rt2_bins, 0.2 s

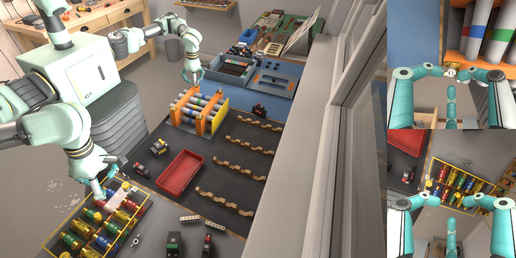R 422 -293 974, -1 -3 -100, -11 -99 3, 46, tips 0 -31 133, 27 15 132, -27 16 133. L 323 416 872, 0 0 -100, 59 -81 0, 32, tips 0 20 131, 25 -8 132, -21 -12 133. Base. Camera 814 -429 1492, -36 61 -70, 88 48 -4

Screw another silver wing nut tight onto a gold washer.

0 110 153 106 125 130 137 172 128 128 128 128 128 128 128 128 128 129 128 142 127 127 142 194 128 129 128 128 128 128 128 128 128 128 128 128
